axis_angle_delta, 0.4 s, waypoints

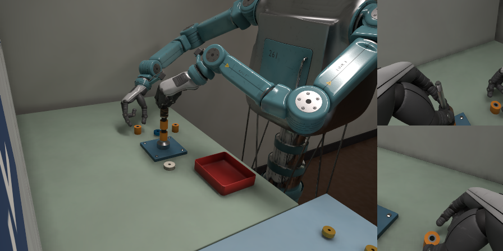R 525 -277 44, -1 50 -87, 100 1 0, 22, tips 15 21 124, 15 73 125, 7 44 74. L 492 -122 165, 0 -50 -87, -100 -1 0, 4, tips 16 -34 124, 16 -60 125, 6 -45 63. Base. Camera 892 663 514, -48 -76 -43, -86 51 6

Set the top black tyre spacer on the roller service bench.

right position: 0.0 0.0 0.0; rotation: -0.59 -0.36 -0.72 0.1; gripper: 2.2; thumb: 0.0 0.0 0.0; index: 0.0 0.0 0.0; middle: 0.0 0.0 0.0
left position: 0.1 0.1 0.5; gripper: 0.0; thumb: 0.0 -1.1 -0.3; index: 0.1 0.9 -0.3; middle: 0.0 0.0 0.0
base: 0.0 0.0 0.0
